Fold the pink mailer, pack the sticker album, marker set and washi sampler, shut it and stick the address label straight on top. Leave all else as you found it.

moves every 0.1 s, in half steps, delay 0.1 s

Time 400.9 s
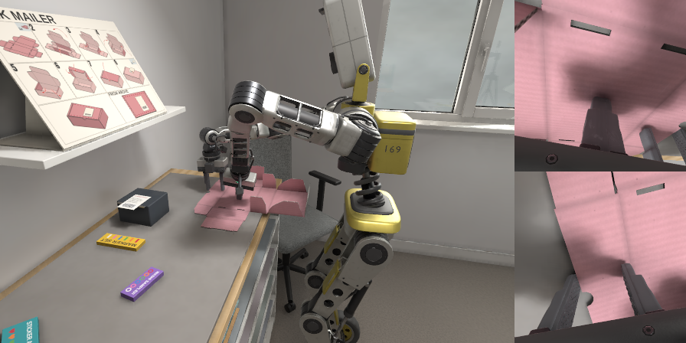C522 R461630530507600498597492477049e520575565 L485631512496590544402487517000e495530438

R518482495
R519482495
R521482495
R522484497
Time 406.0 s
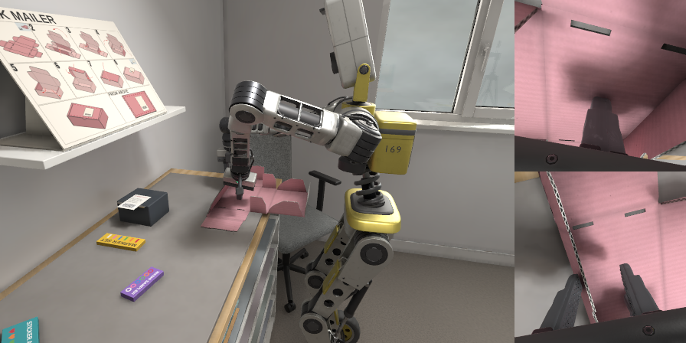C522 R483622530508600498597491478046e529580583 L485631512495590544402487517000e495530438

R518530499
R512526500
R510524501
hold
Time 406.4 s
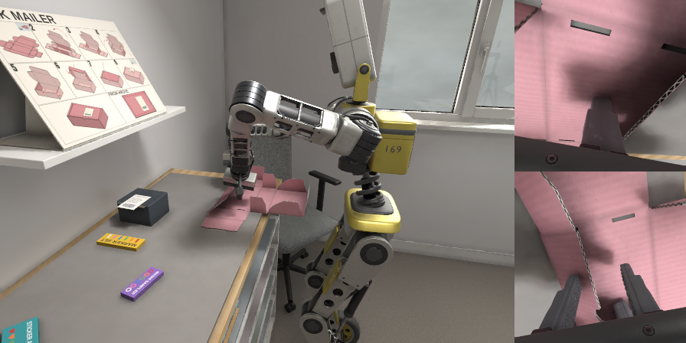C522 R485624530507600498597493477047e530581584 L485631512495590544402486517000e495530439

hold
hold
R491490505
R473460512499496492500
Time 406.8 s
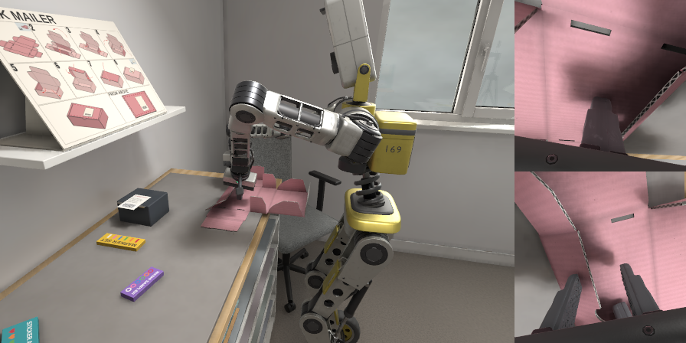C522 R485625530507600498597492477047e529581583 L485631512495590544402486517000e495530438

R457446521497480492500e477440495
R448450530493460495500e475426498
R442464545489438496500e483440496
R441482555487420496460e486462488
